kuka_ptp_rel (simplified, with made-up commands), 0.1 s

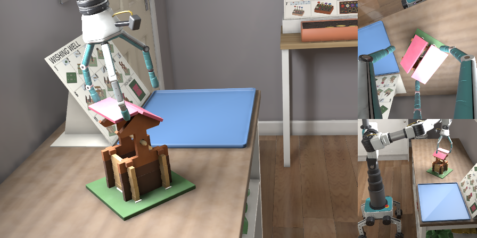R joints 111 7 -104 68 113 -97 13, 643 -12 1027, -13 -14 -98, 70 69 -19, 140, tips 0 -76 200, 67 38 199, -66 39 200. Torso joints 330. Base. Camera 315 948 1383, 20 -90 -38, -98 -18 -10

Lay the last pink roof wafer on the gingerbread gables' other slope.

PTP_REL {A1 -0.10, A2 0.29, A3 -0.06, A4 0.55, A5 -0.11, A6 0.22, A7 0.23}
GRIP(124.9)
